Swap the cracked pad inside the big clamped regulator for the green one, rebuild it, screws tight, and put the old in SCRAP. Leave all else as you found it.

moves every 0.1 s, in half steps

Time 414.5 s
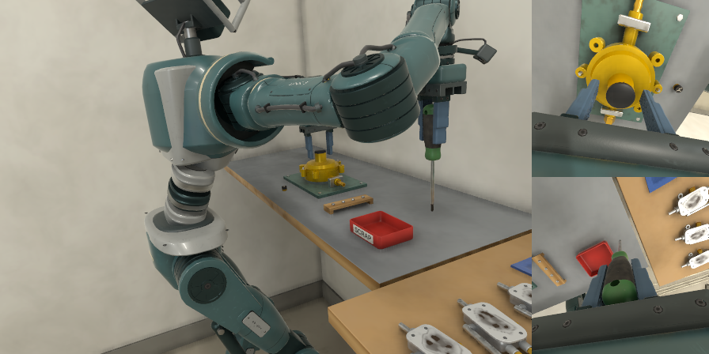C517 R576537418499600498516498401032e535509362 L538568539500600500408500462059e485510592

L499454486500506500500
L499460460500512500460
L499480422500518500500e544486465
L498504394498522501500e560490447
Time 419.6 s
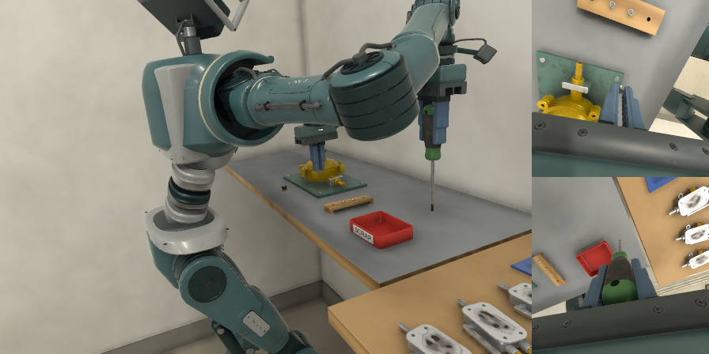C517 R576537418499600498516498401032e535508361 L532569506501600500411501454007e502511575

L472482632500444503500e407488599
L470490630500442503500e398496590
L473500624501440502500e399498575
L478510604501440502500e414504555
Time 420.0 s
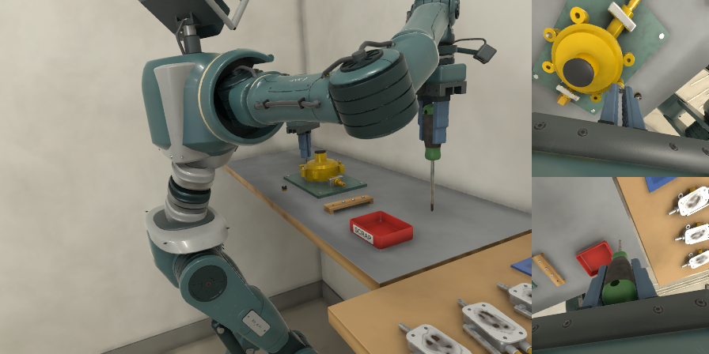C517 R576537418499600498516498401032e535508361 L525566534500600499439500421007e481509595

L485518578501452502500e436506535
L492522545503472500500
L496520518502486499500
L498510504500496500500
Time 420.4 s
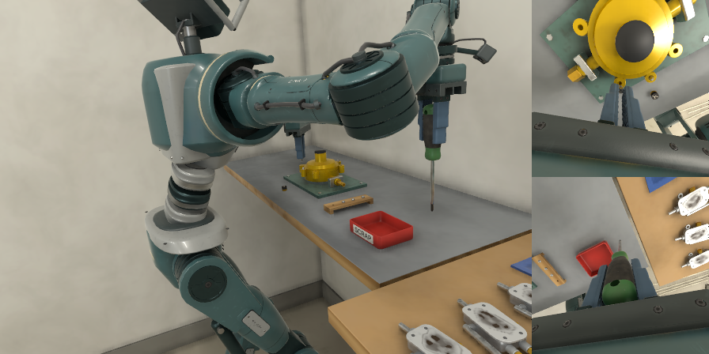C517 R576537418499600498516498401032e535508361 L523570545500600500461500408007e472511600

hold
hold
L500508500
L500518500
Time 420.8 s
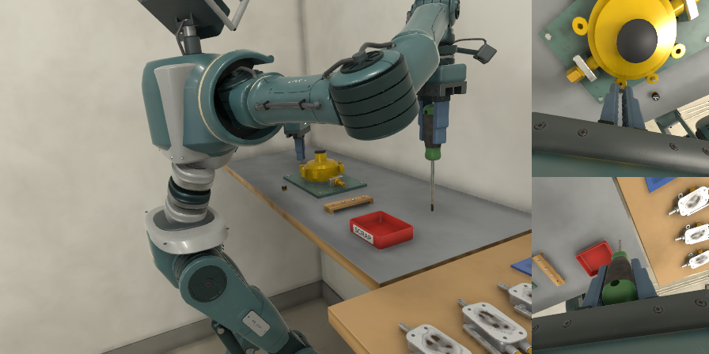C517 R576537418499600498516498401032e535508361 L523572545500600500461500408007e471511600

L500524500
L500522500
L500512500
hold
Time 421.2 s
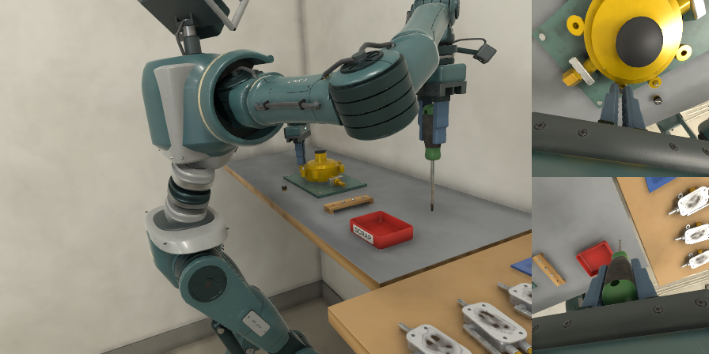C517 R576537418499600498516498401032e535508361 L523575545500600500461500408007e472513600

hold
L500500500
hold
hold
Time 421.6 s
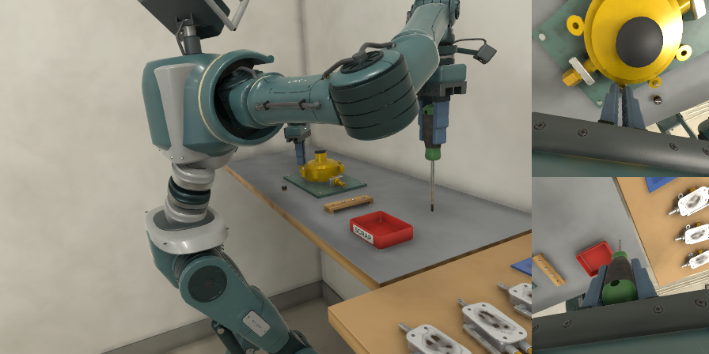C517 R576537418499600498516498401032e535508361 L523575545500600500461500408007e472513600

hold
L500500500500500500510
L500500500500500500508
hold
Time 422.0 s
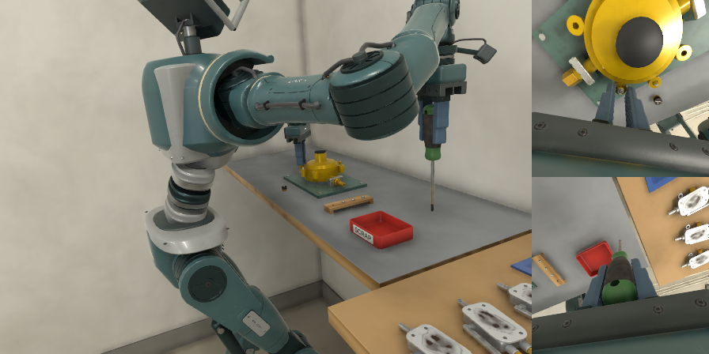C517 R576537418499600498516498401032e535508361 L523575545500600500461500408015e472513599

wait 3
L500496500
L500484500
L504470492500502500505
L511464471500504500500
